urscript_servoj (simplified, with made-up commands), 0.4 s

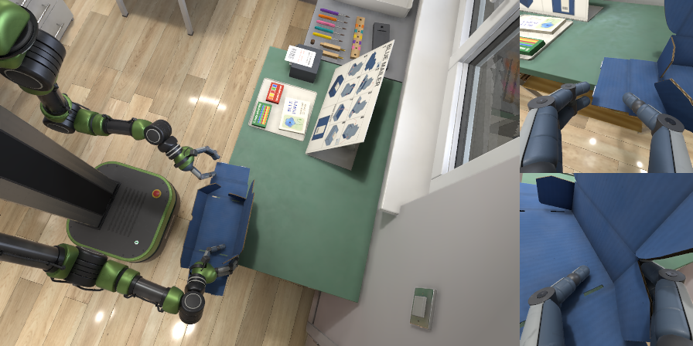R joints 3 24 67 53 -104 -7, 654 -62 788, 48 74 -47, 87 -34 35, 48, tips 0 -33 146, 12 32 147, -12 32 147. L joints 7 -25 122 45 -51 57, 497 228 803, 81 22 -54, 22 -97 -6, 46, tips 0 32 145, 12 -31 147, -12 -31 147. Torso joints 533. Base. Camera 738 -102 1995, -5 28 -96, 95 29 3
right: servoj([0.0565, 0.4212, 1.1653, 0.9236, -1.8213, -0.1258])
right: rq_move(158)
right: set_thumb([0.000, -0.033, 0.146])
right: set_index([0.012, 0.032, 0.147])
right: set_middle([-0.012, 0.032, 0.147])
left: servoj([0.1246, -0.4277, 2.1337, 0.7886, -0.8887, 1.0034])
left: rq_move(162)
left: set_thumb([0.000, 0.032, 0.145])
left: set_index([0.012, -0.031, 0.147])
left: set_middle([-0.012, -0.031, 0.147])
set_torso([0.533])
set_base([0.000, 0.000, 0.0000])

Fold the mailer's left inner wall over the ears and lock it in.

right: servoj([0.0462, 0.4097, 1.1492, 0.8888, -1.7892, -0.1428])
right: rq_move(108)
right: set_thumb([0.000, -0.059, 0.146])
right: set_index([0.012, 0.030, 0.147])
right: set_middle([-0.012, 0.031, 0.146])
left: servoj([-0.1690, -0.5279, 2.0139, 0.3301, -0.5026, 1.1276])
left: rq_move(161)
left: set_index([0.012, -0.031, 0.146])
set_torso([0.532])
set_base([0.000, 0.000, -0.0004])
